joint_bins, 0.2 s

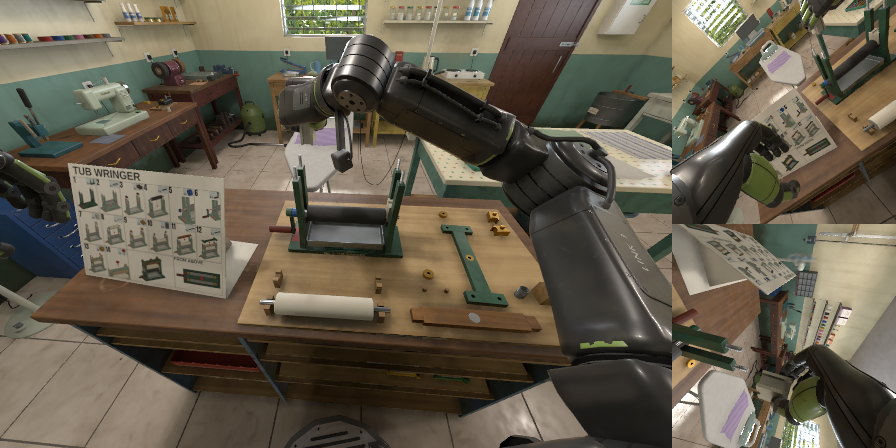R joints 100 27 -72 95 57 -62 -22, 607 -19 362, 83 -18 -54, 22 97 3, 23, tips 15 29 124, 21 66 125, 4 67 125, -13 61 122, -28 63 109. L joints 82 74 -27 119 97 -107 29, 354 331 341, 0 0 -100, -97 26 0, 44, tips 15 -18 124, 21 -76 126, 4 -77 125, -13 -77 122, -28 -79 109. Torso joints 433. Base. Head -8 42. Camera 106 -9 528, 73 -11 -67, -14 -99 0

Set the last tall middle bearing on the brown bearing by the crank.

128 128 128 127 128 128 128 20 128 128 128 128 128 128 128 128 128 128 128 128 128 128 128 128 128 128 128 128 128 128 116 128 128 128 128 128 128 128 128 128 128 128 128 128 128 128 128 129 128 138 128 128
